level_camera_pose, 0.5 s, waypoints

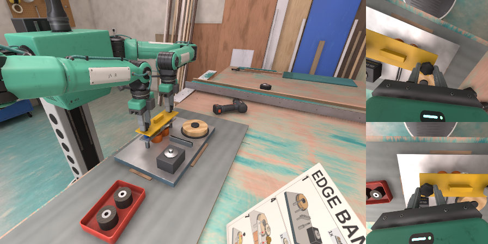R -149 368 596, 1 100 -1, 31 0 95, 34. L -64 367 754, 0 100 0, 31 0 95, 34. Base. Camera 1317, 0 51 86, 100 1 0
R463592399501600499531500595034 L484592439500600500531500595034 B500500500

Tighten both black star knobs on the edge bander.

R462592399500600501600500510001 L484592439500600500600500509024
